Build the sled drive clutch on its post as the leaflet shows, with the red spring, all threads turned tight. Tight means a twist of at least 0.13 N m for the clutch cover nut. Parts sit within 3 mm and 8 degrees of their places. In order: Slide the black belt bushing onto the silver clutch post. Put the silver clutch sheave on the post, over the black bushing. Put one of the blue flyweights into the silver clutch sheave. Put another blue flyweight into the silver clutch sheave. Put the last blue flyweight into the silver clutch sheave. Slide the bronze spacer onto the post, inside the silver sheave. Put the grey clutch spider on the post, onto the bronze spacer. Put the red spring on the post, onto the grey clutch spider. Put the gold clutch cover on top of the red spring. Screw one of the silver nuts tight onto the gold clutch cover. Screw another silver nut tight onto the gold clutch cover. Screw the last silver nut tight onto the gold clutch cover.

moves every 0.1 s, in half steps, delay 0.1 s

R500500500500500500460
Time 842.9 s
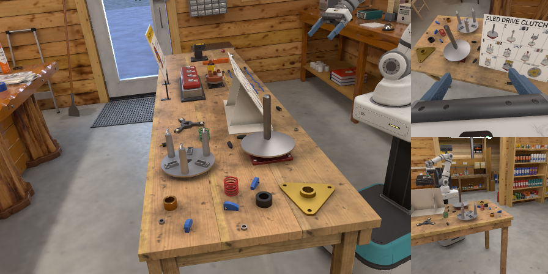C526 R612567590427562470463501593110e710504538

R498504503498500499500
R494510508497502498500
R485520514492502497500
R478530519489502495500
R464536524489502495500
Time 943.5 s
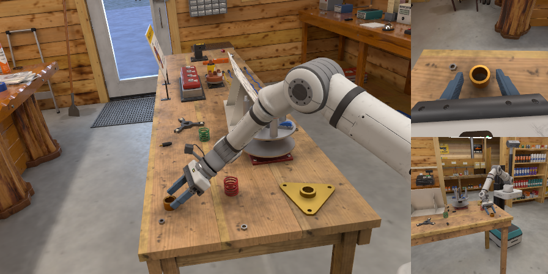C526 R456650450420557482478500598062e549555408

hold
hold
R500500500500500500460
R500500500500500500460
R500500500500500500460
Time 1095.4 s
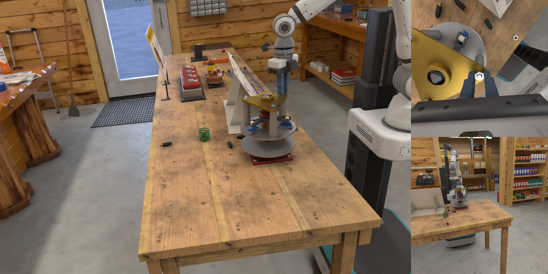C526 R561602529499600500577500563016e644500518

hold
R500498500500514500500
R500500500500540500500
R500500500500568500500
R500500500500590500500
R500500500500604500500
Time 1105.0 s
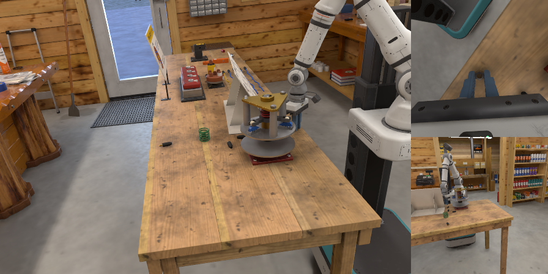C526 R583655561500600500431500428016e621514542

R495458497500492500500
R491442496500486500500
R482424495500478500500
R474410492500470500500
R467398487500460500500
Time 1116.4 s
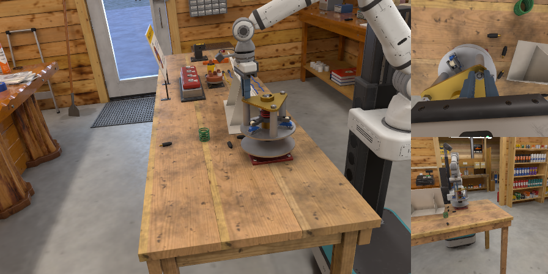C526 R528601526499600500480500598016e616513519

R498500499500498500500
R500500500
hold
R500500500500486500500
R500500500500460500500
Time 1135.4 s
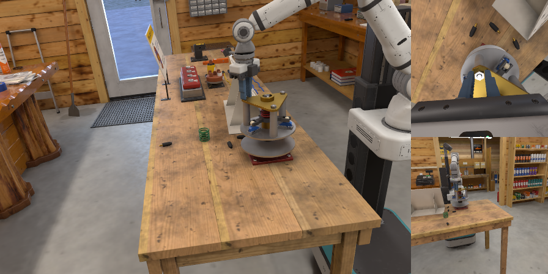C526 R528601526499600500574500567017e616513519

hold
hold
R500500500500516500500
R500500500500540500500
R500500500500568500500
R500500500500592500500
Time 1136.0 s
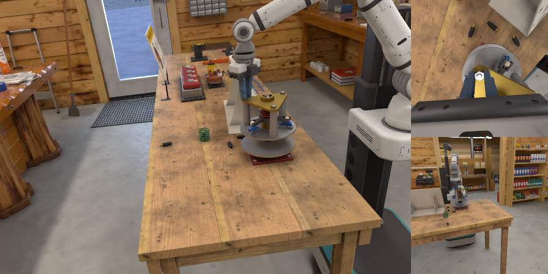C526 R528601526500600500582500557016e616513519

R500500500500606500500
R500500500500610500500
R502500501500612500500
R502500501500612500500
R502500501500612500500
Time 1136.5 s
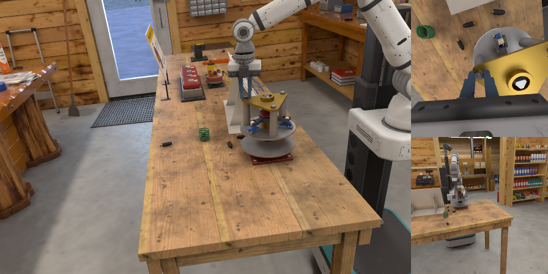C526 R528602526499600500596501471016e616513519

R503500499500610500500
R503500499501610498500
R503500499501612498500
R503500499500612500500
R503500499500612500500
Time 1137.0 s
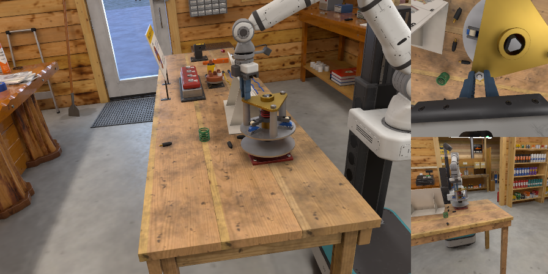C526 R528602526499600501528501404016e616513519

R502500497500612500500
R502500497498612499500
R502500497498610499500
R502500497498610499500
R502500497500612500500
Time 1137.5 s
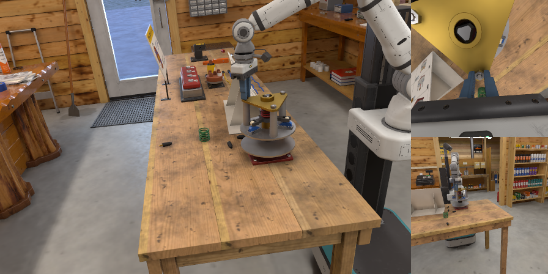C526 R528602526499600501434500425016e616513519

R502500497500612500500
R502500497500598500500
R502500497500574500500
R501500498500554500500
R501500498500542500500
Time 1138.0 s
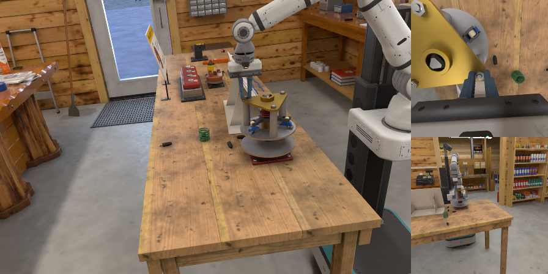C526 R528602526499600501400499503016e616513519

R501500498500536500500
R501500498500534500500
R501500498500530500500
R499500497500524500500
R499500497500520500500
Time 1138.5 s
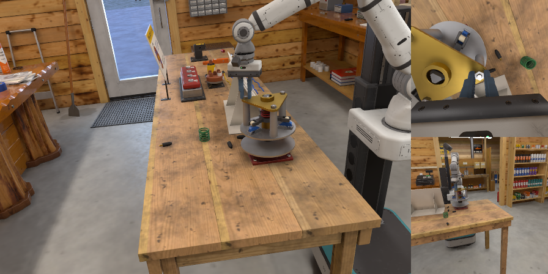C526 R528602526499600501407499536016e616513519

R499500497500520500500
R499500497500518500500
R499500497499514502500
R499500497499510502500
hold
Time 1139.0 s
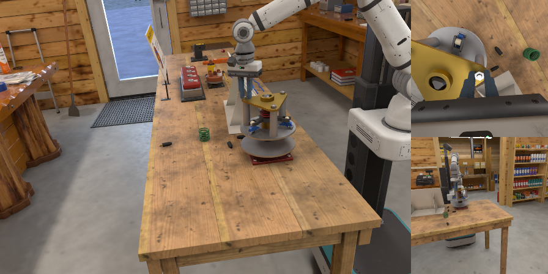C526 R528602526499600501413499550016e616513519

hold
R501500498500500500512
hold
hold
hold
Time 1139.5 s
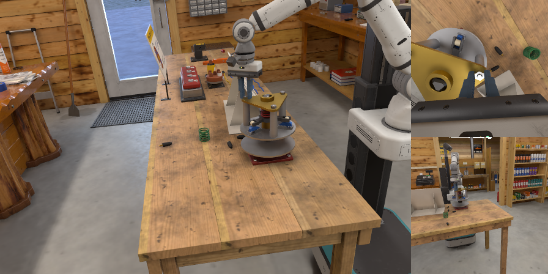C526 R528602526499600501414499551022e616513519

hold
hold
R500496500
R497492501
R497480501501500503500
R497466501500500507500
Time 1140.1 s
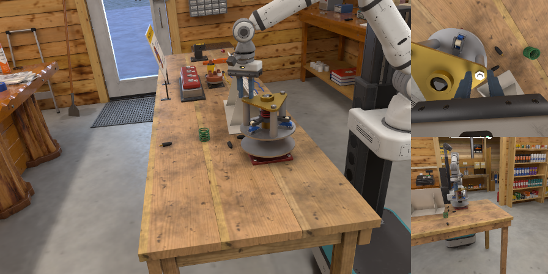C526 R528601526499600501414499551028e616513519

R497444501500500517500
R496426502502500526532
R497412508505502535500
R504408515506504541500
R517414529505506545500
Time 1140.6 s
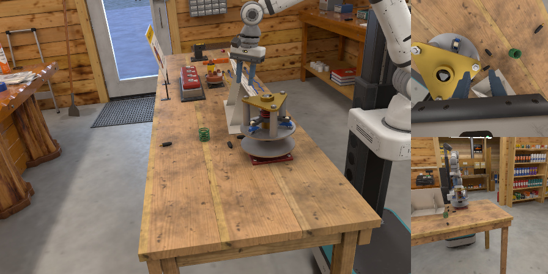C526 R527586527482598502416483552039e627506518

R530424540504510544500
R548446557504514537500
R564466569505518528500
R578492580506520516500
R585510585504522508500
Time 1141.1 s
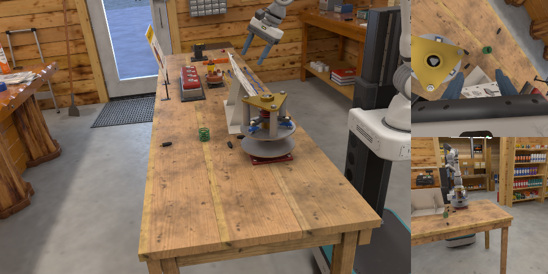C526 R536569539450586509433454558060e655498517

R581524583501522503500
R574530573500522500500
R561532559501518498500
R547530545501514496500
R532522532499510497500
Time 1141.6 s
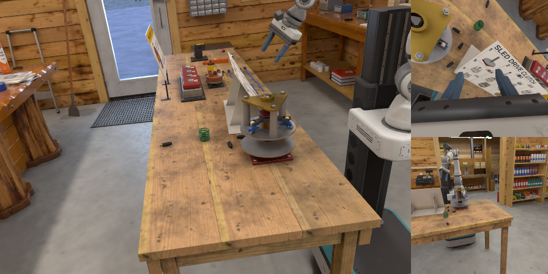C526 R556574559449584520446451569060e668496515

R521514519501506498500
R510508510
R503502502
hold
hold
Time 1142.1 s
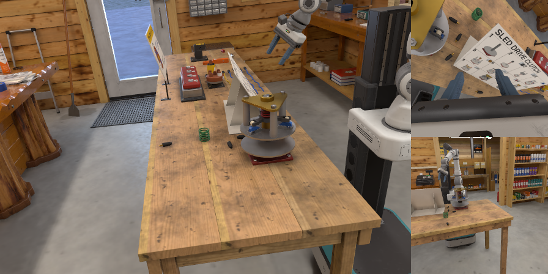C526 R561578563451584522449451571060e669496515

hold
hold
hold
hold
hold
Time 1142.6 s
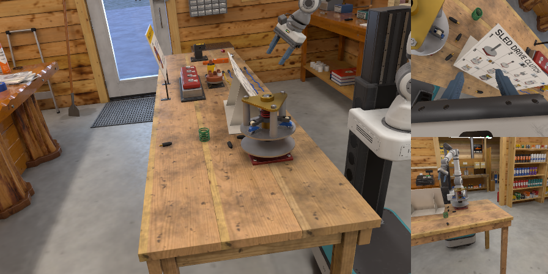C526 R561578563451584522449451571060e669496515

hold
hold
hold
hold
hold
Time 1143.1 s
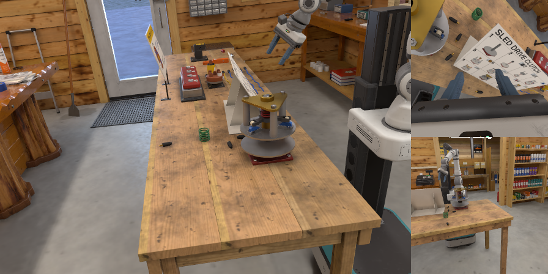C526 R561578563451584522449451571060e669496515

done
